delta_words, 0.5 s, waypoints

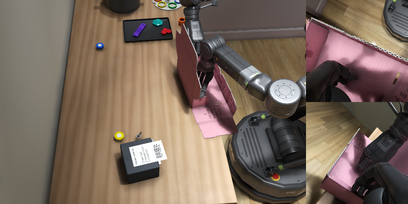R 189 951 1047, 0 100 -1, 20 -1 -98, 26, tips 15 26 125, 21 68 126, 4 67 125, -13 67 122, -27 70 109. L 201 993 855, -23 84 -50, -14 -54 -83, 93, tips 16 12 123, 18 -92 128, 4 -99 125, -13 -97 122, -28 -97 106. Base. Camera 1836, 0 78 63, 100 0 0

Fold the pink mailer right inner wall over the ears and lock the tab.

R right 1 down 17 tipaway 0 open 1t500500499i501500499m500501501r500500500l500500500 L right 3 down 7 near 1 cw 1 tipright 1 open 1t499495501i503490497m500499500r500500500l500499500
